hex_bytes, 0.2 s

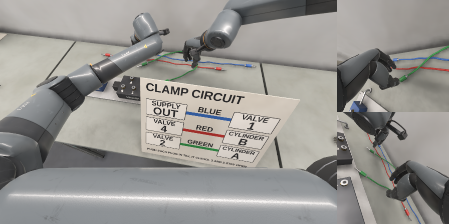R 98 425 476, 2 100 4, -42 -3 91, 29, tips 17 24 124, 26 70 124, 6 69 124, -13 40 67. L -127 477 594, -6 100 1, 48 4 -88, 29, tips 16 -24 124, 26 -69 125, 6 -69 125, -13 -40 67. Base. Head 0 62. Camera 559, 0 88 47, 100 0 0

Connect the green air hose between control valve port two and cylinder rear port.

7FC7F6802800800800B368008008008008008008008008008008008007FF7FD81B800800800B35800800800800800800800800800800800800800800800800800
